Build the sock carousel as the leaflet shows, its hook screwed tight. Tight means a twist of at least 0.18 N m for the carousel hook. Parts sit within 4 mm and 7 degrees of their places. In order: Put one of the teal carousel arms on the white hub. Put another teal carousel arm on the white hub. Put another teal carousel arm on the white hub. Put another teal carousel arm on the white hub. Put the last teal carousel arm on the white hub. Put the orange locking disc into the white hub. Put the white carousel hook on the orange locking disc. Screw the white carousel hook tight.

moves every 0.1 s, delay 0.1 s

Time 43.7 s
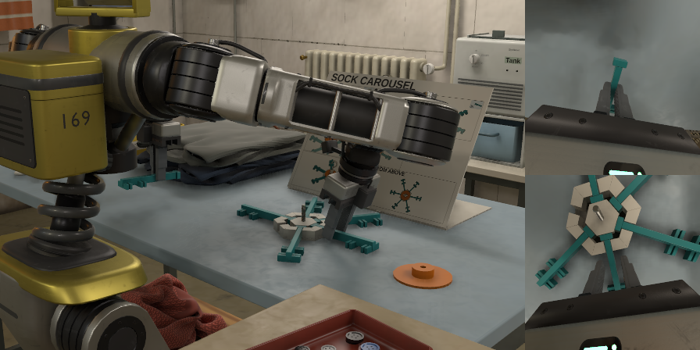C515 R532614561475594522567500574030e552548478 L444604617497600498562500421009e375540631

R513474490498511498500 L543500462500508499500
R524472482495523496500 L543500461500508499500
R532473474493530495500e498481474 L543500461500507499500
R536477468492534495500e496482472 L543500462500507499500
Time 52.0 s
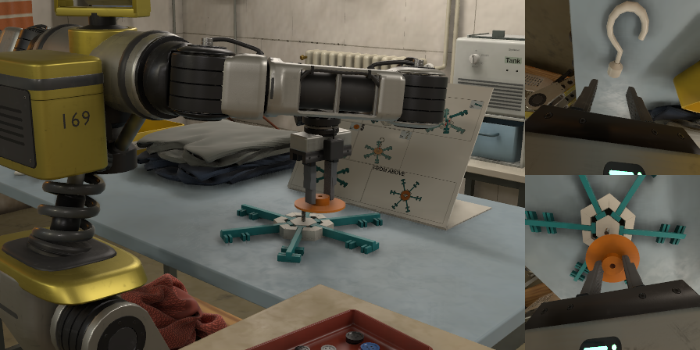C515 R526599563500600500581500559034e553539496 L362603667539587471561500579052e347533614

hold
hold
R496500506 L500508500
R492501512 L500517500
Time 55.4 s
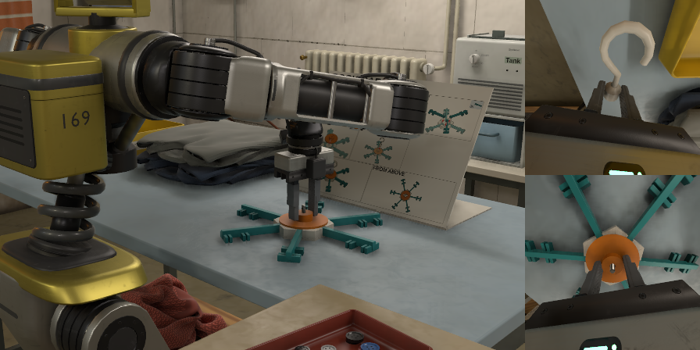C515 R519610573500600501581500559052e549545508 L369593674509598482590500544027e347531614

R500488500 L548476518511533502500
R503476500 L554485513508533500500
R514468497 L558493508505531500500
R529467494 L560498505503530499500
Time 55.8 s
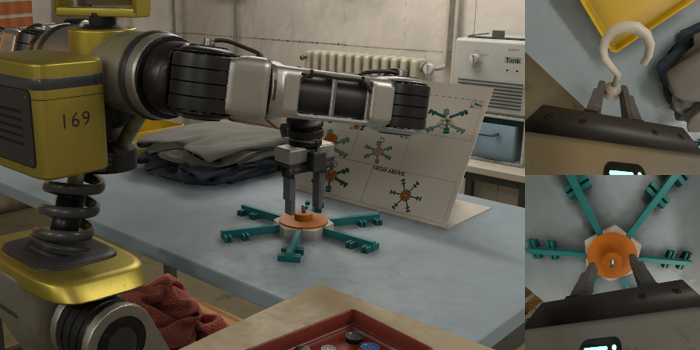C515 R519605573500600501581500559057e550543507 L389582682500600498600500494027e354533620

R543476491 L560500502502530499500
R552487489 L560501500501529499500e533502518
R556494488 L560500499500529500500e538501517
R557498488 L559499497500530500500e540504515
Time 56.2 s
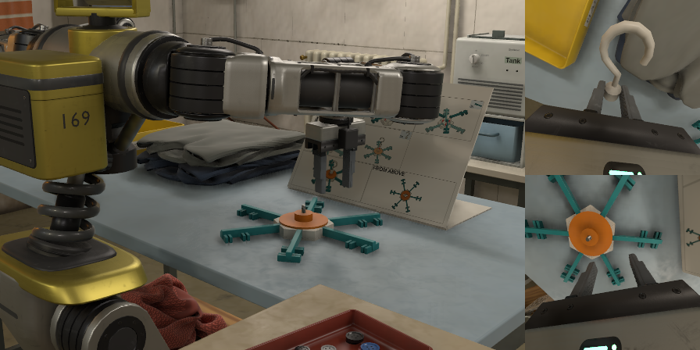C515 R536595569500600501581500559057e553538499 L415582683500600501587500451027e368536629

R557500488 L558501489501531499500e534504511
R557500488 L555501480501532498500
R557500487 L548500468501532498500
R554500488 L542500459501532497500
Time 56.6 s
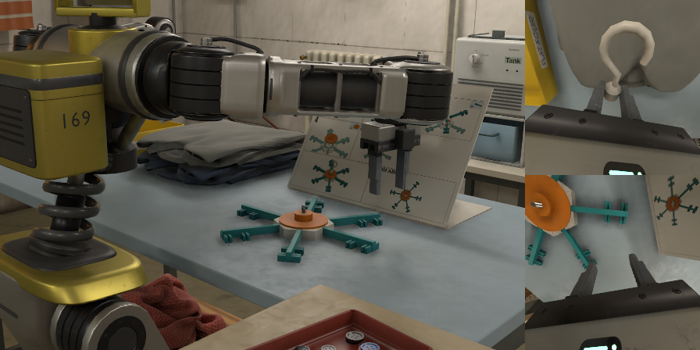C515 R561594564499600501581500559057e554537492 L440582679502600501556500417027e383537634

R543500491 L539500455501530494500
R530500494 L540500454501528492500
R515500498 L541500454500526491500
L542499454500525490500
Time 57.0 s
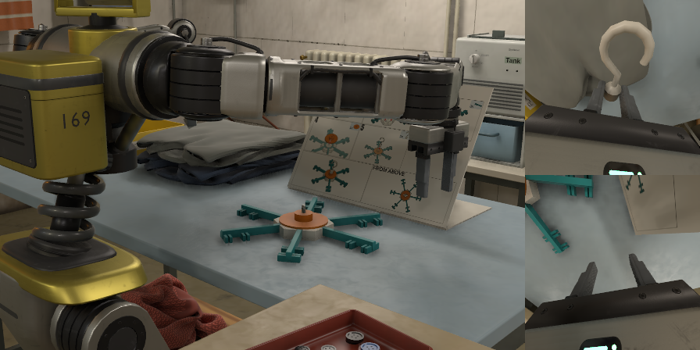C515 R580594560499600501581500559057e554537493 L458582660510600502513500401027e386539635

L541499453499524489500
R500500500499500499500 L540499452497522488500
L539499451496521487500
L538500450495520486500
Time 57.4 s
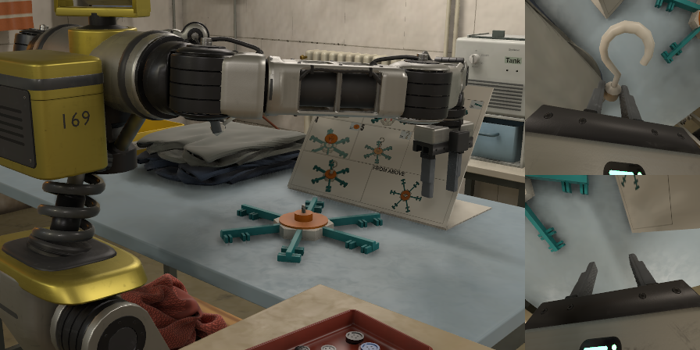C515 R581594560500600500581500559057e554537493 L476582640525597494477500403027e392542635

L537500449494519486500
L535501447492519486500e518512498
L532505446491519485500
L529509444489518485500
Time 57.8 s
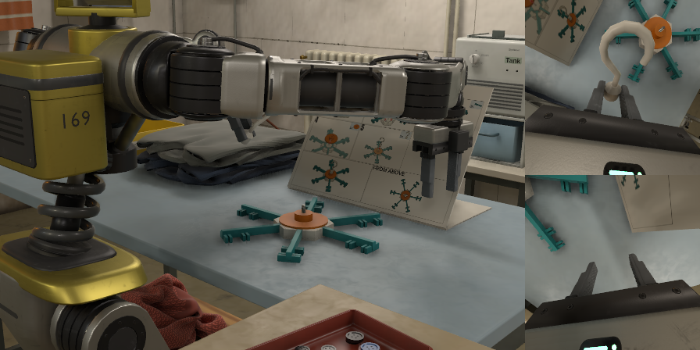C515 R581594560500600500581500559057e554536493 L492582618540589477450500414027e400547635

L525513443487518485500
L520516443486518485500
L515517442484518485500
L511516441481518485500
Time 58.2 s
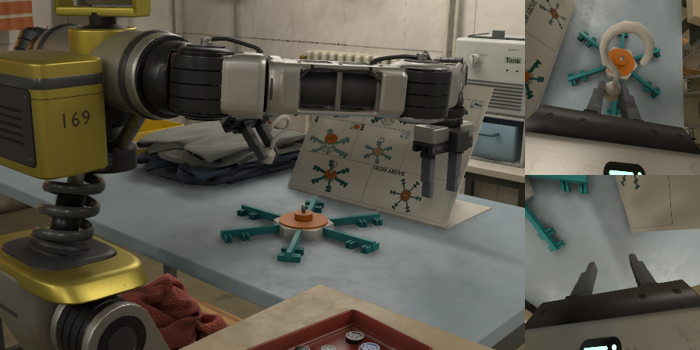C515 R581594560500600500581500559057e554536493 L504587593548572450428500431027e407559631

L507515443480517486500
L504514449482515488500
L502515466488510493500
L501516483494505497500
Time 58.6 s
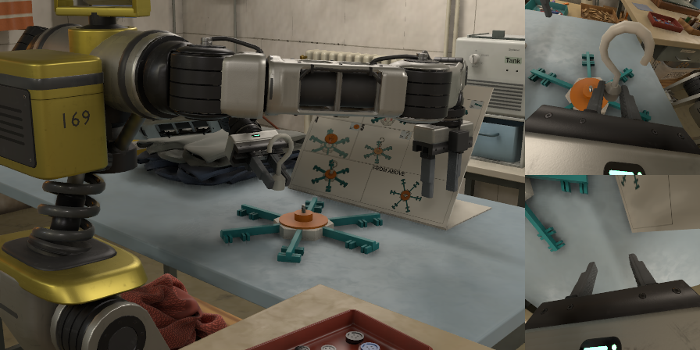C515 R581594560500600500581500559057e554536493 L507593569543544422413500452027e412575621

L500511495498502499500
hold
hold
hold
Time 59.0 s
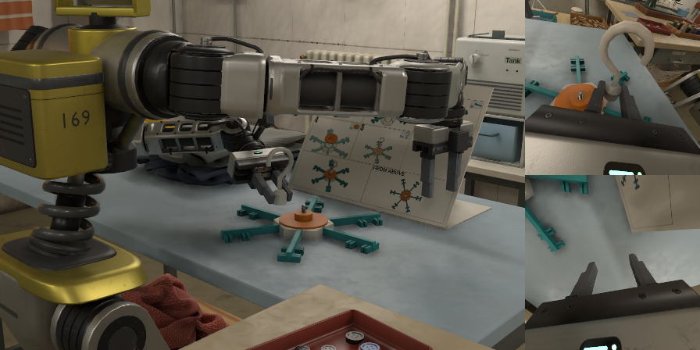C515 R581594560500600500581500559057e554536493 L508598564541539417410500456027e413579618

hold
L507499504
L514499509
L518499511499500500500
L519499512
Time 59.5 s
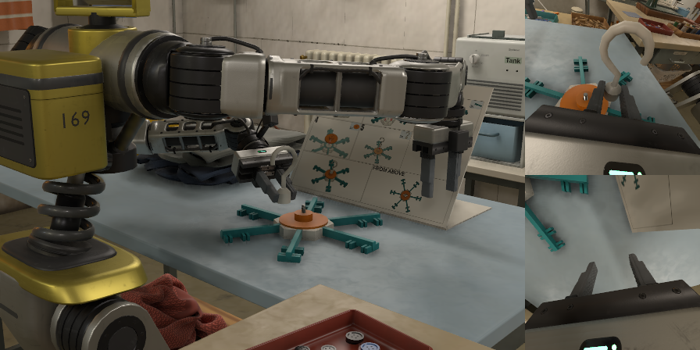C515 R581594560500600500581500559057e554536493 L511598566541539417410500456027e416578618

L518499512
L515500509500500499500
L509500505
hold
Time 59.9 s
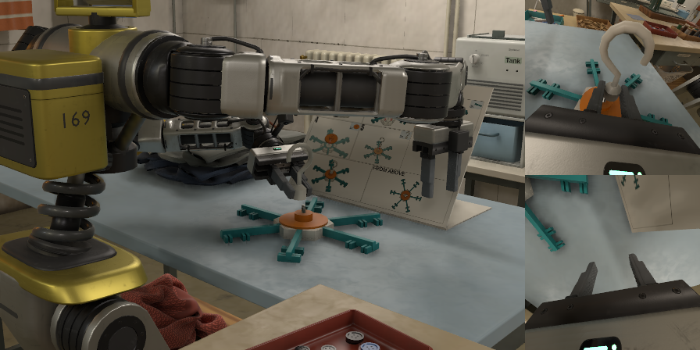C515 R581594560500600500581500559057e554536493 L518598571541538417410500456027e423577616

L500503500
L500507500
L500509500
L500508500
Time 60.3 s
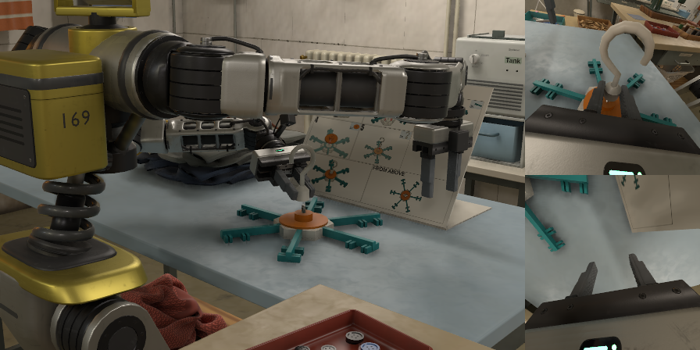C515 R581594560500600500581500559057e554536493 L519599572541538417410500456027e424577616

L500505500
hold
hold
L500505500
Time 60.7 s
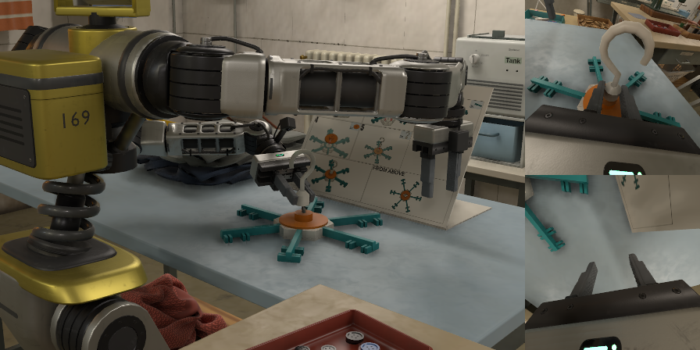C515 R581594560500600500581500559057e554536493 L519601572541537417410500456027e424578615

L500508500
L500509500
R498501500501499501482 L500509500501500502540
R488501501505498504500 L500509500501500502540
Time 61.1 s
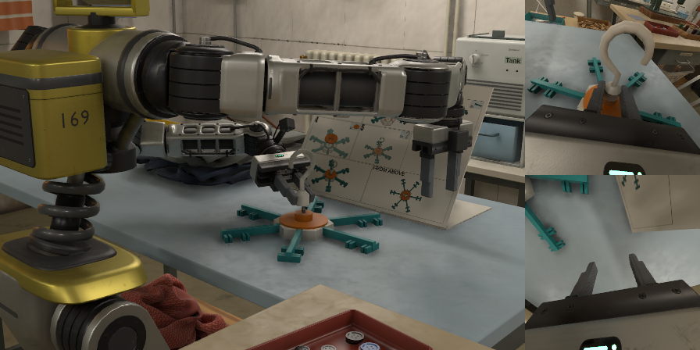C515 R581594560500600500581500559052e554536493 L519601572541536416410501456027e424579615

R475500503511497508500 L499507501501500502540
R458499504517496513500 L497491506501500500516
R445498503522494518500 L493483514
R439500503524493520500 L490476521
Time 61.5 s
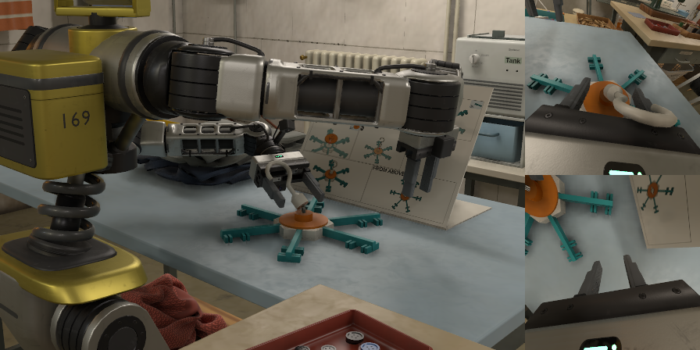C515 R567594561485597519577500563039e554539484 L518601573541537417410500456076e424578615

R439502501524492521500 L490470525501499500494
R442509497523492522500 L495465524503496501500
R449516494521493522500 L502461521505493503500
R464518494515496516500 L511457517509489506500
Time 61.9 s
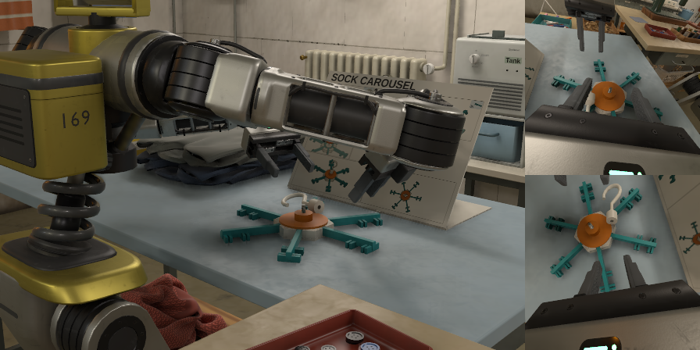C515 R542597560454576545570500572039e551546467 L515587583544541420412500452070e419572621

R480516496509498509500e495508490 L518453514511485508500
R491509498504499504500 L520451512512483508500
L519451513512482509500
L516450513511482510500
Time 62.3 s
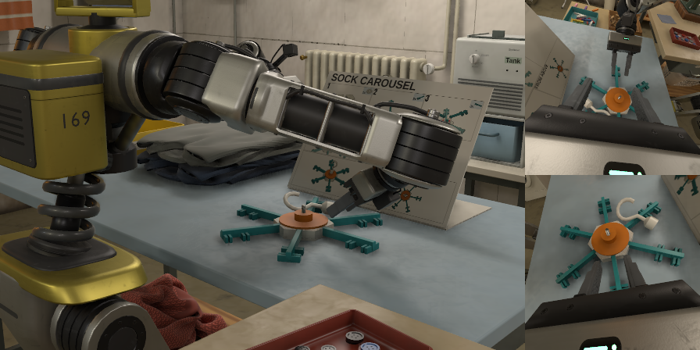C515 R534602559444564552568499574039e548550462 L522567590554558439425500434070e422557628

L513449513509482511500
L509448513509482512500
L505448513508482512500
L504448510507481512500
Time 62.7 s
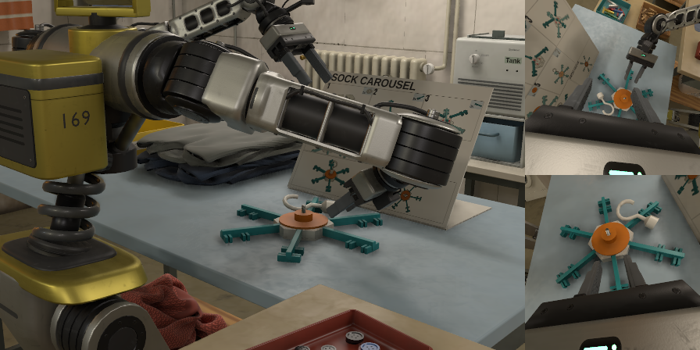C515 R534602559444565552568500574039e548550462 L527544595556575463445500416070e431535630

L505451505507480513500
L509466486506478515500
L511488468505476517500
L506517466504476517500
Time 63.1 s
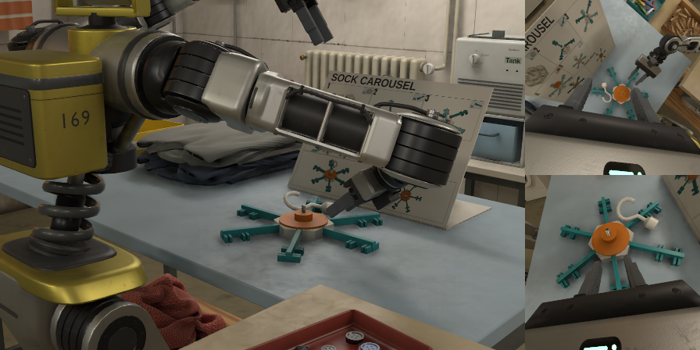C515 R534602559444565552568500574039e548550462 L530527593546588487474499404070e441513621

L497539476503478515500
L489551486501480514500
L485554490500481513500
L484554489499482513500
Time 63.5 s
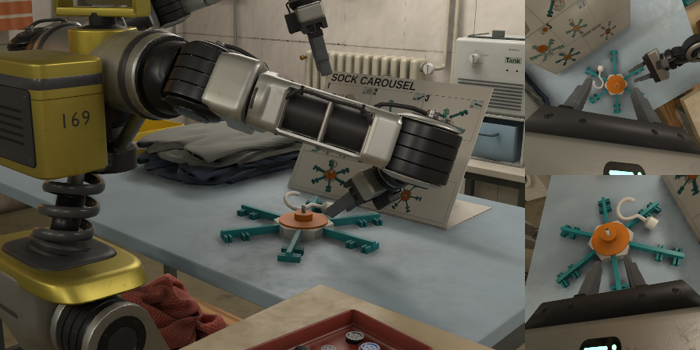C515 R534602559444565552568500574039e548550462 L528544584526597502506500400070e450510612

L484553487498483512500
L484552485497484512500
L484549483496485511500
L487538486497487509500
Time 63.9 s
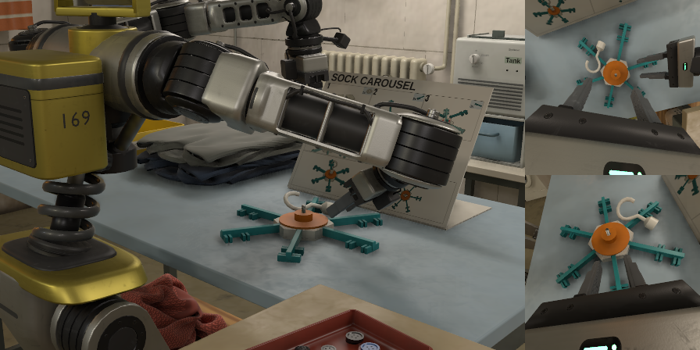C515 R534602559444565552568500574039e548550462 L521567578507600503531501405070e454519612

L491526490498491506500
L496513495498496503500
L499504498499499501500
hold
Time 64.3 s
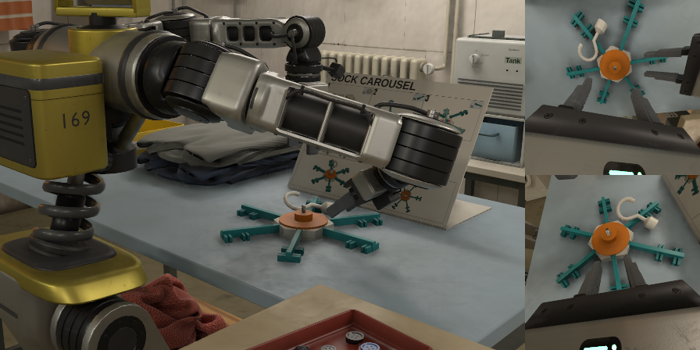C515 R534602559444565552568500574039e548550462 L518577574500600500541500409070e456525611

hold
hold
L500500505500508500470
L499500509500518500500
L499501515500530500500
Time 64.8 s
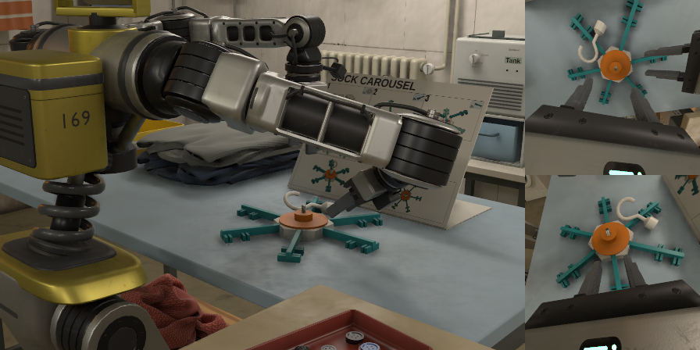C515 R534602559444565552568500574039e548550462 L518576575500600500534500406052e456525611

L499501519500539500500
L498501522500545500500
L498500523500547500500
L498501523500548501500
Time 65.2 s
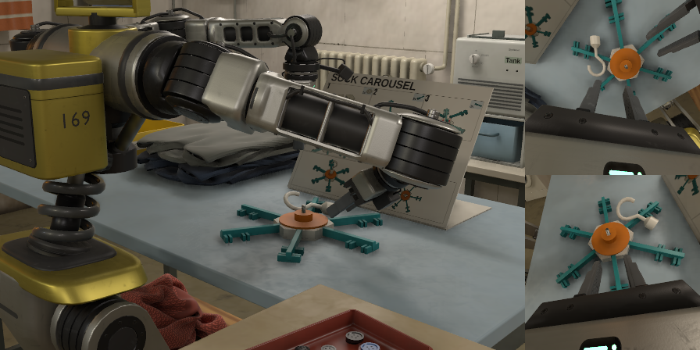C515 R534602559444565552568500574039e548550462 L517577584500600500475500403040e453526614

L499501522500548501500
L503500519500549500500
L507500515500549500500
L512500510500548500500
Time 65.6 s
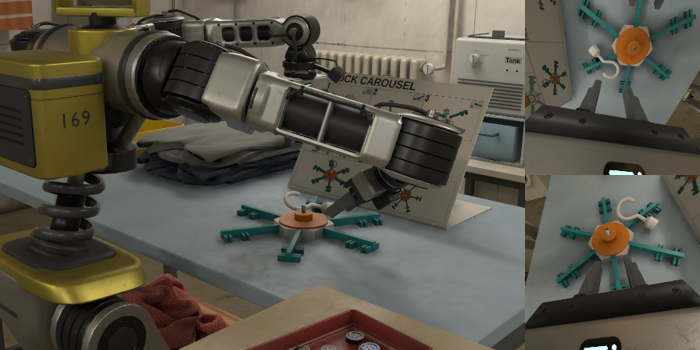C515 R534602559444565552568500574039e548550462 L517577592500600501417500444040e450527617

L516501505500548500500
L517506503501548500500
L515513503503548500500
L513518502503549499500
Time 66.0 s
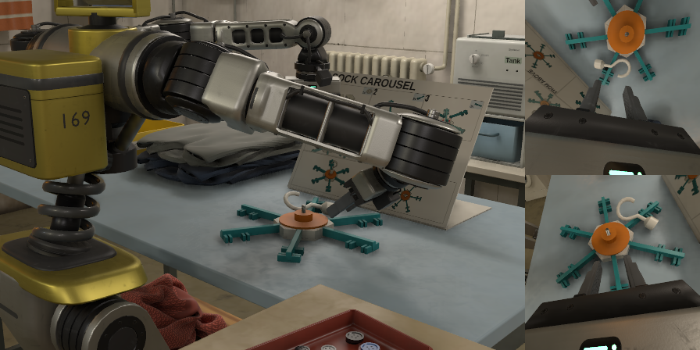C515 R534602559444565552568500574039e548550462 L524579595500600502401500512040e454528613

L512521502503549498500
L512522501503548497500
L512521501503548497500
L512521501502547497500
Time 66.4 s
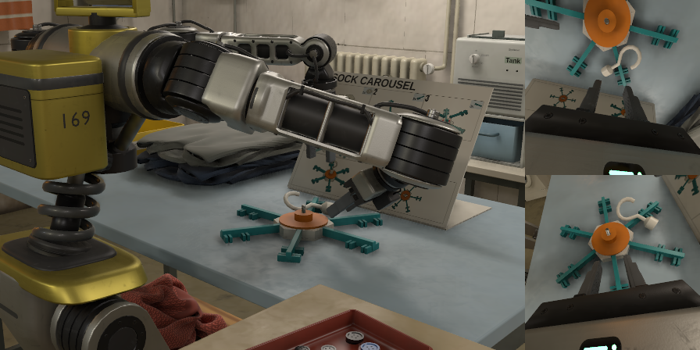C515 R534602559444565552568500574039e548550462 L529588596505600504433500575040e456532611

L511520500501544497500
L508519500501534497500
L505517500501522498500
L502518500500511499500
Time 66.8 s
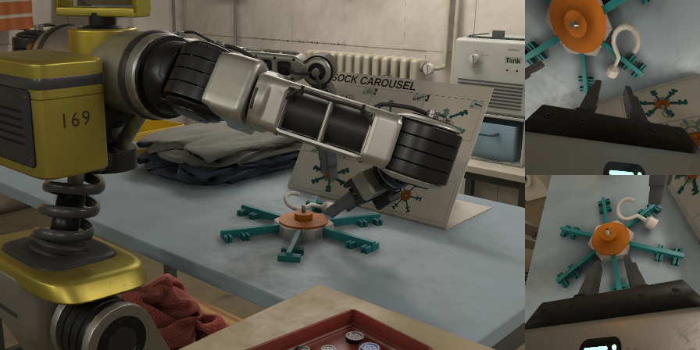C515 R534602559444565552568500574039e548550462 L533596596511599502485500599040e457537610

L501518500
L500512500
hold
hold
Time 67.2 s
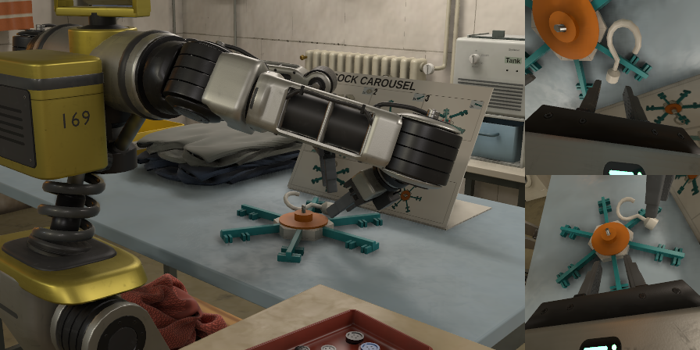C515 R534602559444565552568500574039e548550462 L534602596512599501491500600040e457540609

hold
hold
L501509499501500499496
L502519498
L501522498
